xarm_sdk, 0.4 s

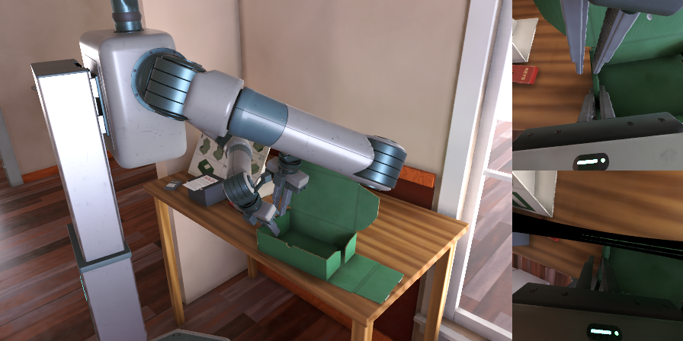R 417 -51 90, -4 28 -96, 32 -91 -28, 19. L 383 -72 33, 53 19 -83, 34 -94 0, 9. Base. Camera -185 -1005 729, 44 80 -41, 87 -50 -4
right.set_servo_cartesian([417.1, -51.1, 90.2, -163.8, -3.1, 18.4])
right.set_gripper_position(125)
left.set_servo_cartesian([382.5, -71.9, 33.2, -179.9, -34.4, 19.5])
left.set_gripper_position(62)
base.move(0.0, 0.0, 0.0)

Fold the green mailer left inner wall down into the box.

right.set_servo_cartesian([417.9, -51.6, 115.6, -163.7, -3.6, 18.2])
right.set_gripper_position(133)
left.set_servo_cartesian([384.6, -72.2, 32.2, -179.9, -34.2, 19.5])
left.set_gripper_position(41)
base.move(-0.1, -0.2, 0.0)
